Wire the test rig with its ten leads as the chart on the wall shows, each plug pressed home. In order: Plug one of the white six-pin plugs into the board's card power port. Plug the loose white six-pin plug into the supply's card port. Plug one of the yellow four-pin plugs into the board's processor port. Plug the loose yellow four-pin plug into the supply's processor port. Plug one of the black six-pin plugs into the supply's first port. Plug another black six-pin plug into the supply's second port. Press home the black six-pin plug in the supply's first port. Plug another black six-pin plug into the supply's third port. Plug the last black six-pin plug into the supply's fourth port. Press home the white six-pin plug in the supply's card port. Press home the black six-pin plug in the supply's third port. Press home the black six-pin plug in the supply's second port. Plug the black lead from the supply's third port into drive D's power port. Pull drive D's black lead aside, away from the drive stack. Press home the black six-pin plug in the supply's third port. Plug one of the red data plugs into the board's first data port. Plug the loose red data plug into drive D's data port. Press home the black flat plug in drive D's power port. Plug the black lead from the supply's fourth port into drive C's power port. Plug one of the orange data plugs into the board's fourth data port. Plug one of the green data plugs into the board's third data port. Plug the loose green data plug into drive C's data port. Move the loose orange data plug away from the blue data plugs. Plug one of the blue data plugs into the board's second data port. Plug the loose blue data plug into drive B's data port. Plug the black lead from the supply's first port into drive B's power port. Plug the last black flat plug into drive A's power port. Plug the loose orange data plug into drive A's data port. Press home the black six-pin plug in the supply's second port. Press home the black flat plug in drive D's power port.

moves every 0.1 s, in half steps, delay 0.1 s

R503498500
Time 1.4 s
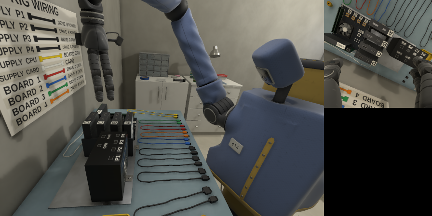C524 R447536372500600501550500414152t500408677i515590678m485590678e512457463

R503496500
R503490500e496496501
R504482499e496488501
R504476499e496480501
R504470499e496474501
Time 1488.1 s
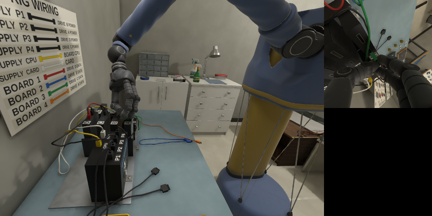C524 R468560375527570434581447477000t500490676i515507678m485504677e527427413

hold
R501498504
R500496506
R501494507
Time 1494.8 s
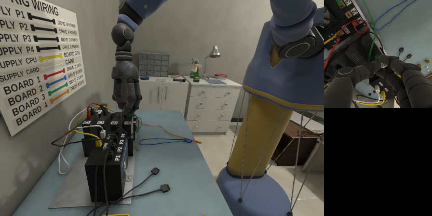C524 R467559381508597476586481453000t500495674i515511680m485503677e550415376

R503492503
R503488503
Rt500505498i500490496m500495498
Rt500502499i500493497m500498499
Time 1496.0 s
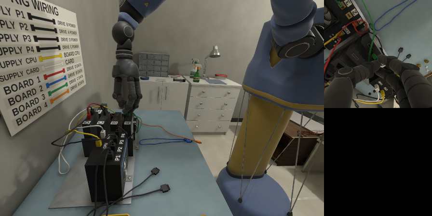C524 R467558381507597476586482453000t500494675i515507679m485503677e552413375

R501496501
hold
R503488506
R501472513
R498464530
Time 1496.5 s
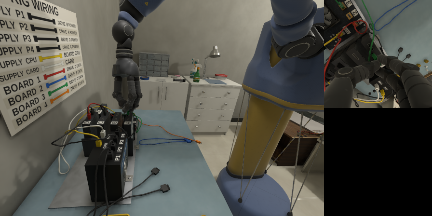C524 R467556382507597476586482453000t500494675i515507679m485503677e552413375

R495468552
R491476571e471502542
R485484579499500499500
R467486566496502496500
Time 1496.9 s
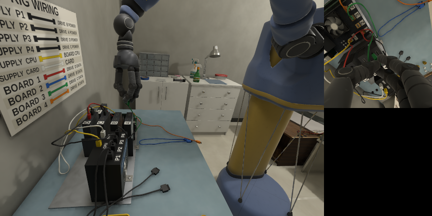C524 R465550393507597476586482453000t500494675i515507679m485503677e551410380

R443484539490506493500
R431488509485508490500
R432492482483508488500
R445494461482508490500
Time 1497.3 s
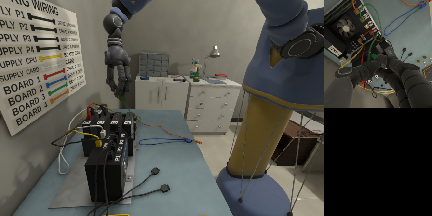C524 R453548399512594468583472451000t500494675i515507679m485503677e540413397

R464494443483508491500
R481496435485508493500
R488500433486506494500
R491508442487506496500
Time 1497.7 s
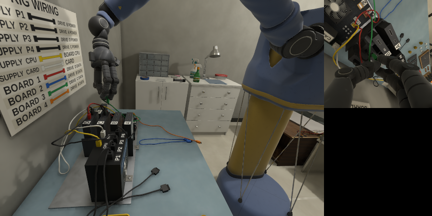C524 R445548386517589457578461450000t500494675i515507679m485503677e531419411

R492522457492504497500
R496530473494502500500e475554494
R500534483e479554481
R503526489
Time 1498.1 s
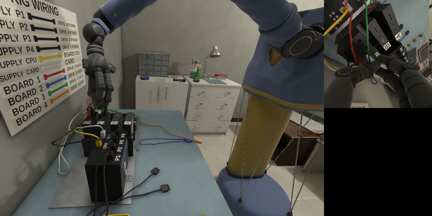C524 R443554377518586452576457451000t500494675i515507679m485503677e528425412

R504510496
R503498503
hold
hold
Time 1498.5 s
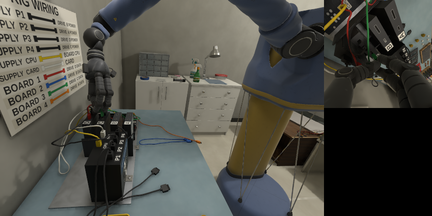C524 R443556376517586452576457451000t500494675i515507679m485503677e527428410

R501504504492500497500
R501510507486498494500
R500508508489498497500
hold
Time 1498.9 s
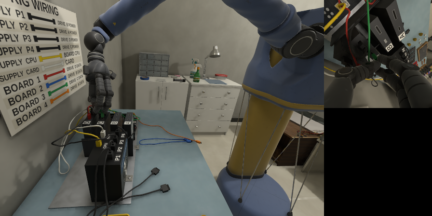C524 R443558377520583447575453454000t500494675i515507679m485503677e525431415

hold
hold
hold
hold
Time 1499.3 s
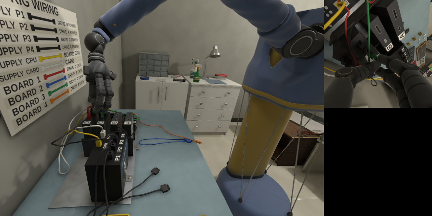C524 R443558377519582446575453454000t500494675i515507679m485503677e524431415

R500500503501498496500
R499498504503498494500
hold
hold
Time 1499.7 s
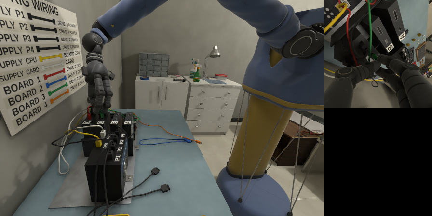C524 R442558377522582448574451454000t500494675i515507679m485503677e523433417

hold
R503496500
R503498497
hold
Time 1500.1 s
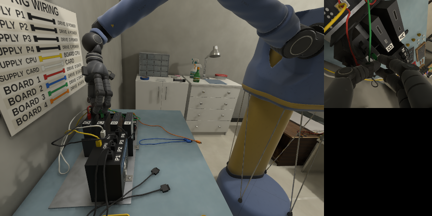C524 R443558377522582448574451454000t500494675i515507679m485503677e523434417

hold
hold
hold
R503498503
R503498503500502500500
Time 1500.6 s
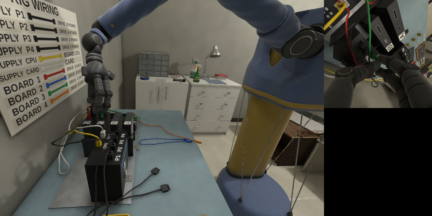C524 R443558377522582448574451454000t500494675i515507679m485503677e523434417

R503498503500504500500
R503500503500498500500
R503500503500492500500
R501500501500498500500
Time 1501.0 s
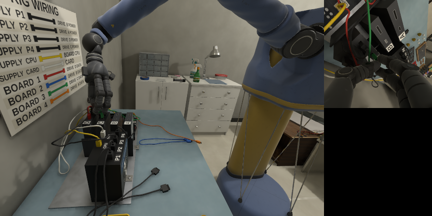C524 R443558377522582448574451454000t500494675i515508679m485503677e523433417

R501500501500506500500
R504500501500502500500
R506502500500492500500
R504502501500498500500
